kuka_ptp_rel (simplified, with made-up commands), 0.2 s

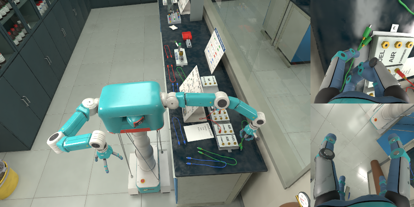R joints 90 43 -52 103 102 -110 -8, 401 -120 1186, 0 0 -100, 0 100 0, 126, tips 0 -73 123, 72 0 123, 0 72 123, -72 0 123. L joints 28 95 -95 39 -15 73 -113, 170 789 913, 7 -25 -96, 76 -61 22, 0, tips 0 -16 97, 16 0 123, 0 16 72, -17 0 123. Torso joints 512. Base. Camera 942 216 2226, -67 -4 -74, 4 100 -8

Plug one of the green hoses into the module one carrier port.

R: PTP_REL {A1 0.08, A2 -0.24, A3 -0.13, A4 -0.37, A5 -0.11, A6 -0.02, A7 -0.14}
L: PTP_REL {A1 -4.45, A2 1.03, A3 2.48, A4 1.29, A5 6.71, A6 -2.05, A7 -11.35}
